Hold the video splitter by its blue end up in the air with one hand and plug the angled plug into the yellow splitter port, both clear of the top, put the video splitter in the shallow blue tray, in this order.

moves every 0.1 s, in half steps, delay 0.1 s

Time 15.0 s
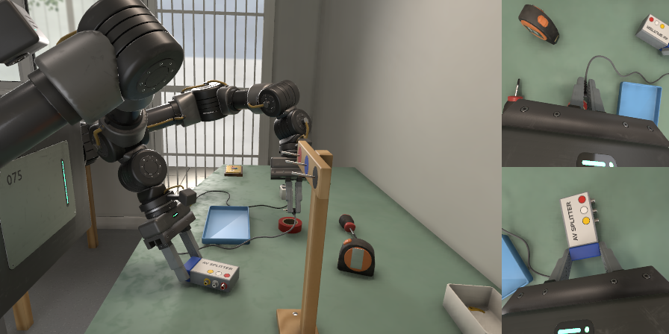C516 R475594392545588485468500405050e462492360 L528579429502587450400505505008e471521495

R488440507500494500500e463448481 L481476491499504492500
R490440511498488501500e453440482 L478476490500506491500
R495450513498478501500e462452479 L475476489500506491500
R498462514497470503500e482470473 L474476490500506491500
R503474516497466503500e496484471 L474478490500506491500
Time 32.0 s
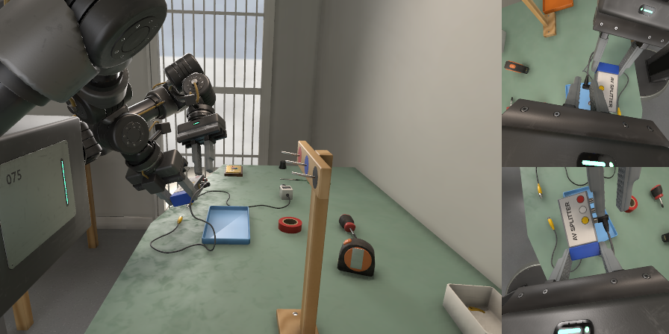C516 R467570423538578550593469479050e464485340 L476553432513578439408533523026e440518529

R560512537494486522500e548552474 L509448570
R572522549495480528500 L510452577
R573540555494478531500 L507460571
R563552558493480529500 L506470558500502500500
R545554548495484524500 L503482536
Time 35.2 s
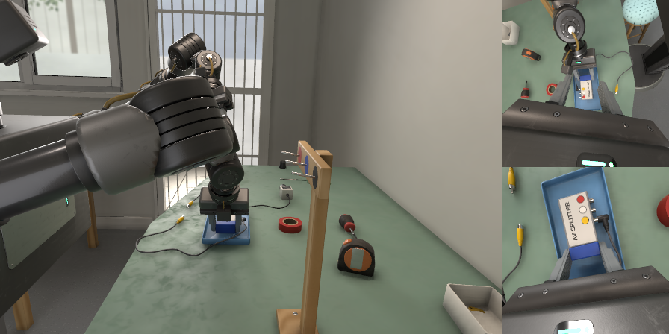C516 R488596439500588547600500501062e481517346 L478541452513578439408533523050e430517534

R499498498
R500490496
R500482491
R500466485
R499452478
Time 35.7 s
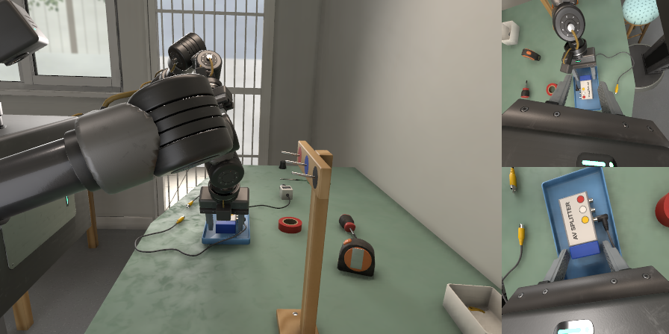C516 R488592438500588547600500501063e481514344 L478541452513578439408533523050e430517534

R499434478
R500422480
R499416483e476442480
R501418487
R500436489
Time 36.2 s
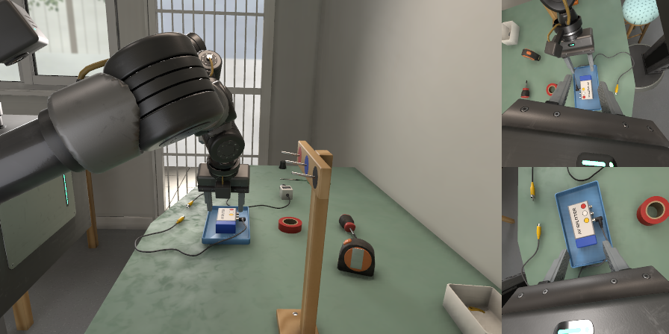C516 R488575433500588548600500501063e476502338 L478541452513578439408533523050e430517534

R499458494
R499480498
R500492500
hold
hold
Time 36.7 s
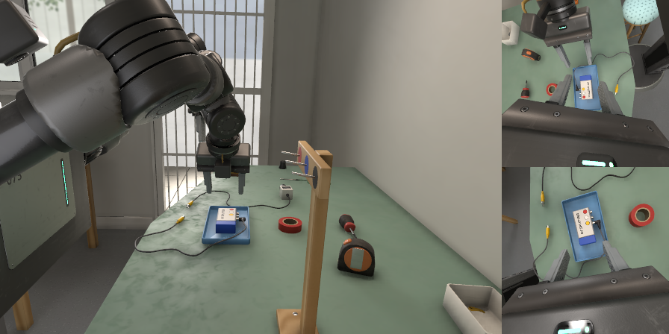C516 R488568432500588547600500501063e475499337 L478541452513578439408533523050e430517534

hold
hold
hold
hold
hold
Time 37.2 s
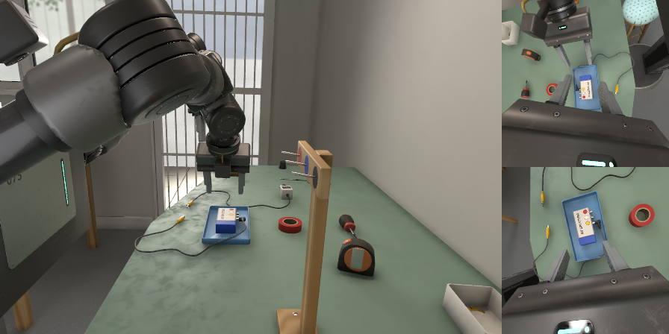C516 R488568432500588547600500501063e475499337 L478541452513578439408533523050e430517534

hold
hold
hold
hold
hold
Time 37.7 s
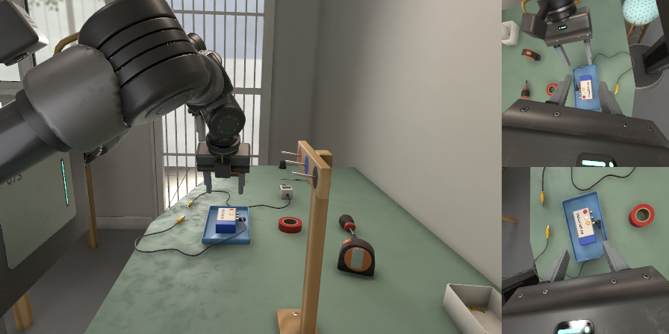C516 R488568432500588547600500501063e475499337 L478541452513578439408533523050e430517534

done
